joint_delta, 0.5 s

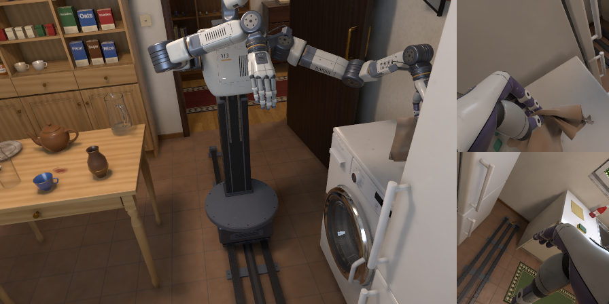R joints 109 12 -80 83 -108 94 -112, 591 25 1222, 0 0 -100, 100 0 0, 96, tips 15 -12 123, 21 106 124, 4 106 125, -13 107 122, -28 104 102. L joints 51 57 -10 72 56 -85 -6, 604 569 1067, 0 -1 -100, -100 -7 0, 0, tips 15 -32 123, 21 -47 125, 3 -46 125, -13 -46 122, -27 -49 109. Torso joints 706. Base. Camera 1537 -205 1678, -82 8 -56, 15 99 -7

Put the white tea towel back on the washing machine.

R501500500500501501500500 L638469467186475590275500t504467485i498519490m502509494l500500500 B500500500
